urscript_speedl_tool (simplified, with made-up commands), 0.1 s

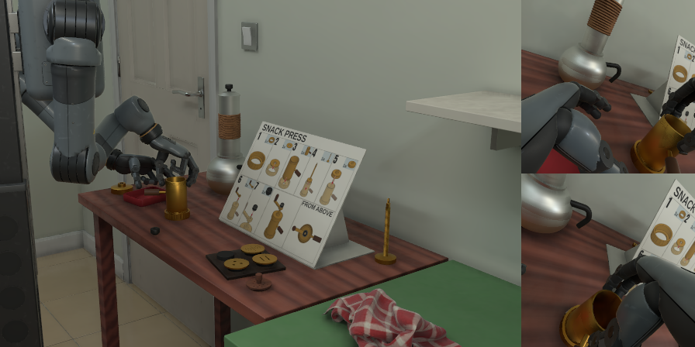R -231 513 1792, 0 100 0, 99 0 11, 56, tips 16 9 123, 27 83 125, 6 82 125, -13 42 57. L -305 543 1891, 54 47 -70, -79 0 -61, 90, tips 17 7 124, 28 -99 125, 6 -100 125, -13 -40 66. Base. Camera 616, 0 27 96, 100 0 0

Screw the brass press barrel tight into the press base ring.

right: speedl(in_tool([-0.002, 0.004, 0.002, 0.01, -0.01, -1.51]), a=5)
right: rq_move(64)
right: set_thumb([0.000, 0.000, 0.000])
right: set_index([0.006, 0.016, 0.000])
right: set_middle([0.000, 0.029, 0.000])
right: set_ring([0.000, -0.006, 0.026])
left: speedl(in_tool([0.000, 0.000, 0.000, 0.00, 0.00, 0.00]), a=5)
left: rq_move(17)
left: set_thumb([0.000, 0.000, 0.000])
left: set_index([0.000, 0.000, 0.000])
left: set_middle([0.000, 0.000, 0.000])
left: set_ring([0.000, 0.000, 0.000])
set_base([0.000, 0.000, 0.00])
